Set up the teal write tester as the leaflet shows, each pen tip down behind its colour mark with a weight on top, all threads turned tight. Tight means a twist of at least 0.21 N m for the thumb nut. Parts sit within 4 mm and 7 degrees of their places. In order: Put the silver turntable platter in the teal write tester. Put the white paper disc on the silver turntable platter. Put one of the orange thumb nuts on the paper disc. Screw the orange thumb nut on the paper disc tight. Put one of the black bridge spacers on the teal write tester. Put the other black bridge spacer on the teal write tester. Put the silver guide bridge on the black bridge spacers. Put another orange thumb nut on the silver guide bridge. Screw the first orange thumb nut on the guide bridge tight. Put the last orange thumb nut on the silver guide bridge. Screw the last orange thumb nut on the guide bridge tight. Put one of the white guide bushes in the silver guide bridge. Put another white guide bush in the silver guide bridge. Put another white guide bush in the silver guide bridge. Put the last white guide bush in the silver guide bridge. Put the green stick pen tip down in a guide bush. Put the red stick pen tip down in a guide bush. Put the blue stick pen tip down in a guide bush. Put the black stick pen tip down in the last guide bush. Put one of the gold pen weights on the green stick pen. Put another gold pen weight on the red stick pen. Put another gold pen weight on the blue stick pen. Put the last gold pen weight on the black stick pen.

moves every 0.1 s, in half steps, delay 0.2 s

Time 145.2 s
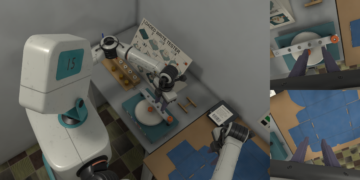C556 R584739324500600501512501401040e543673260 L531754399496600501556503417042e470689439

L436500565503464507500
L436500563503464507500
L434500565505462505500
L434500565505462505500
L436500565505464505500e436494537
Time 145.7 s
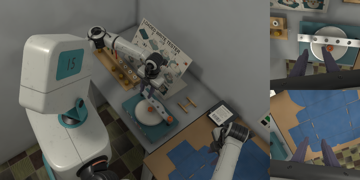C556 R584739324500600501512501401040e543673260 L513754417491600501581508442042e453689453

L436500565505464507500e438492531
L434500563506464508500
L434498563507464506500
L434500565507464504500
L436500565507464506500
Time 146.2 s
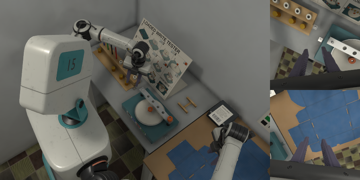C556 R584739324500600501512501401040e543673260 L495754435486599502595514474042e435688462

L436500565507464506500
L436500565507464506500
L434500565507464506500
L434500565509464504500e437498504
L434500565509464504500
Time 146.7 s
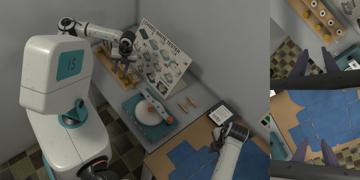C556 R584739324500600501512501401040e543673260 L477754453481598502598519509042e416690466

L436504563509464504500
L436508563511464505500
L437514561511464505500
L439518562509464504500
L439524562509464504500
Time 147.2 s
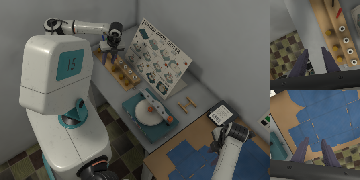C556 R584739324500600501512501401040e543673260 L459755470476597504588520544042e400692466

L439530560511464505500
L439532560513464505500
L441532560513466505500
L439534560511466505500
L439534560514464503500
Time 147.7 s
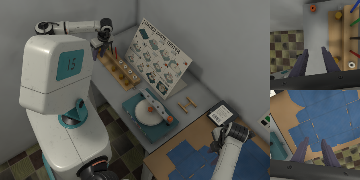C556 R584739324500600501512501401040e543673260 L442763487471596504567517572042e389695464

L439534560514464503500
L441532560514466503500
L441532560514466503500
L441532560514466503500
L442532558514468503500
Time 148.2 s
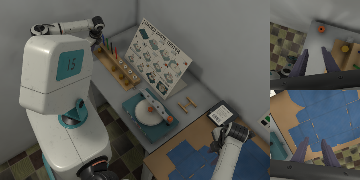C556 R584739324500600501512501401040e543673260 L425773503466594505538509592042e384698462

L447530554514470503500
L460522540512478503500
L476512525508486502500e502496502
L489506512
hold
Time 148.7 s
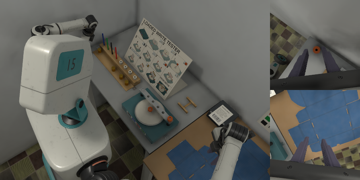C556 R584739324500600501512501401040e543673260 L413779515463593505515500599042e384699462

hold
hold
L500508498
L500520498
L500534498
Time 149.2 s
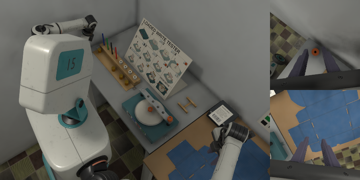C556 R584739324500600501512501401040e543673260 L413780516463593506514500599042e384699462

L500542500
L500534500
L500522500500500498500
hold
hold
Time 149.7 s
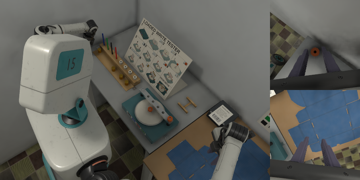C556 R584739324500600501512501401040e543673260 L413789516463593506514500599042e387700463

hold
L500500500500500500460
L500500500500500500460
L500500500500500500460
hold
L500500500500500500460
hold
